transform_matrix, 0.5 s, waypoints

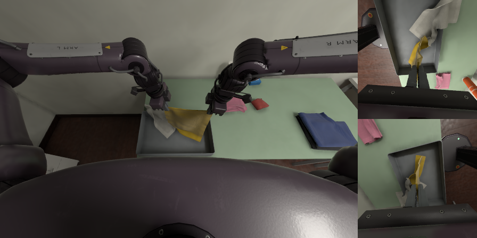R 409 -142 383, 9 10 -99, -99 13 -7, 4. L 438 59 366, 4 -22 -97, 99 -13 7, 3. Base. Head 0 62. Camera 121 -1 851, 47 0 -88, 0 -100 0
right matrix: -0.127 -0.988 0.085 0.409 -0.986 0.135 0.098 -0.142 -0.108 -0.072 -0.992 0.383; gripper: 0.004
left matrix: 0.141 0.989 0.036 0.438 0.966 -0.130 -0.222 0.059 -0.215 0.066 -0.974 0.366; gripper: 0.003
base: 0.000 0.000 0.000
head: 0.001 1.082

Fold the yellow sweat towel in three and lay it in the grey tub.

right matrix: -0.138 -0.987 0.088 0.372 -0.985 0.146 0.090 -0.148 -0.102 -0.074 -0.992 0.349; gripper: 0.006
left matrix: 0.151 0.987 0.048 0.404 0.969 -0.139 -0.203 0.053 -0.194 0.077 -0.978 0.333; gripper: 0.000
